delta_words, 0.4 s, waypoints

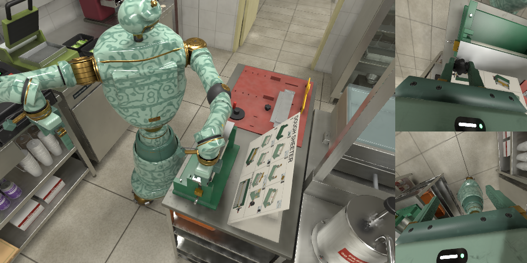R -473 640 524, 0 100 0, -86 0 51, 110. L 40 723 423, 0 100 1, 36 0 93, 32. Base. Camera 1780, 1 75 66, 100 -1 0

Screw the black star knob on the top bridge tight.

R right 1 near 1 tipaway 0 L right 3 down 1 near 2 cw 50 close 32 B500500500
